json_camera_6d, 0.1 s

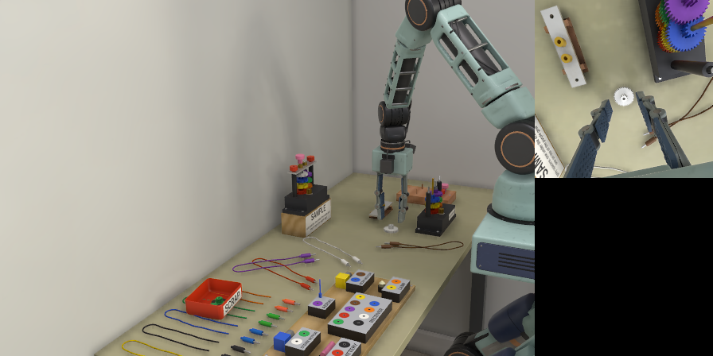R 340 95 1732, 4 95 31, 86 13 -50, 46. Base. Camera 1358, -5 -95 -31
{"arm": {"position": [0.340, 0.095, 1.732], "rotation": [0.512, -0.290, 0.809, 0.858, 0.125, -0.498], "gripper": 0.046}, "base": [0.000, 0.000, 0.000]}

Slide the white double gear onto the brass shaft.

{"arm": {"position": [0.341, 0.099, 1.733], "rotation": [0.512, -0.290, 0.809, 0.858, 0.126, -0.498], "gripper": 0.046}, "base": [0.000, 0.000, 0.000]}
